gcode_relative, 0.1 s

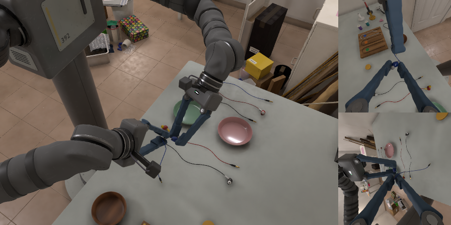R 501 -181 1030, 21 70 -68, -4 -69 -72, 3. L 532 -144 999, -19 -64 -74, -83 51 -23, 19. Camera 701 -528 1654, -28 54 -79, 89 45 0

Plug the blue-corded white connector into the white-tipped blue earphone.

T1 G91 G1 X0.0 Y0.0 Z0.0 A0.0 B0.0 C0.0 S0.1
T2 G91 G1 X0.0 Y0.0 Z0.0 A0.0 B0.0 C0.0 S0.1
